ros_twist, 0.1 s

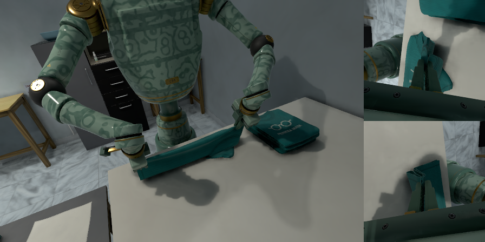R 332 -231 846, -47 -1 -88, -88 -1 47, 5. L 330 196 847, -47 0 -88, 88 0 -47, 4. Base. Camera 878 -210 1311, -81 25 -53, 37 92 -14

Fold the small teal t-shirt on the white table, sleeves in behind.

right_twist: {linear: {x: 0.038, y: -0.003, z: -0.060}, angular: {x: 0.01, y: 0.11, z: 0.00}}
right_gripper: {position: 0.006}
left_twist: {linear: {x: 0.041, y: 0.005, z: -0.058}, angular: {x: 0.00, y: 0.11, z: 0.00}}
left_gripper: {position: 0.006}
cmd_vel: {linear: {x: 0.000, y: 0.000}, angular: {z: 0.00}}
